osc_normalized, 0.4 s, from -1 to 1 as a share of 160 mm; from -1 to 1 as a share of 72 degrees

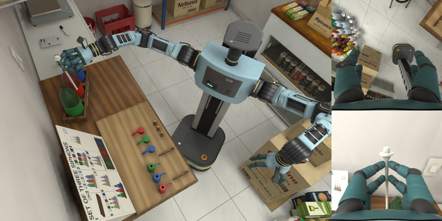R 560 -617 443, 90 -43 -9, -43 -90 0, 3, tips 19 -9 131, 19 9 131, -19 9 131, -19 -9 131. L 465 346 290, 0 0 -100, 0 -100 0, 112, tips 19 66 131, 19 -66 131, -19 -66 131, -19 66 131. Base. Camera 949 74 1165, -49 -22 -84, -50 86 7

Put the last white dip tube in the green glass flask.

[0.035, -0.249, 0.053, -0.012, -0.036, 0.038, 1.00, 0.000, 0.000, 0.000, 0.000, 0.000, 0.000, 0.000, 0.000, 0.000, 0.000, 0.000, 0.000, 0.000, 0.000, 0.000, 0.000, 0.000, 0.000, -1.00, 0.000, 0.000, 0.000, 0.000, 0.000, 0.000, 0.000, 0.000, 0.000, 0.000, 0.000, 0.000, 0.000, 0.000, 0.000]
